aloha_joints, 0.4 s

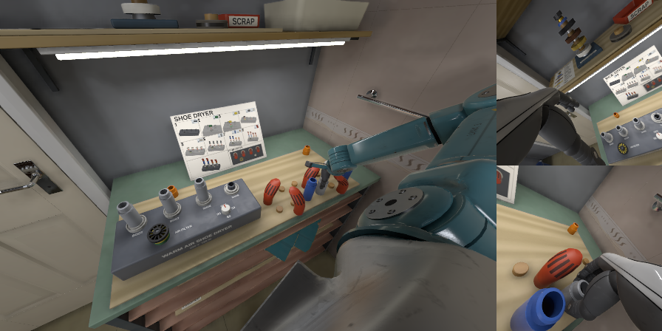R joints 35 109 -74 118 37 -52 117, 269 -609 69, 0 1 -100, 34 -94 -1, 32, tips 15 22 124, 21 69 125, 4 68 125. L joints 151 -15 -78 37 -85 108 -125, 402 -79 616, 0 0 -100, -100 0 0, 96, tips 15 12 123, 21 -106 124, 4 -106 125. Torso joints 347. Base. Camera 118 -57 563, 57 -51 -64, -67 -74 0
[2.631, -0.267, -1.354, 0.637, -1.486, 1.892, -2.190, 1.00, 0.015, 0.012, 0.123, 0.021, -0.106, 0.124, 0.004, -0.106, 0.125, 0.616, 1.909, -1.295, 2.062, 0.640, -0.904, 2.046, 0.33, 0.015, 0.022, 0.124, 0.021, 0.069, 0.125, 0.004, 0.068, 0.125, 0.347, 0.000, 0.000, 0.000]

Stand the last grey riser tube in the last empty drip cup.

[2.631, -0.266, -1.354, 0.639, -1.486, 1.892, -2.189, 1.00, 0.015, 0.012, 0.123, 0.021, -0.106, 0.124, 0.004, -0.106, 0.125, 0.630, 2.019, -1.207, 2.123, 0.782, -0.919, 1.938, 0.17, 0.016, 0.033, 0.122, 0.020, 0.062, 0.124, 0.004, 0.064, 0.124, 0.347, 0.000, 0.000, 0.000]
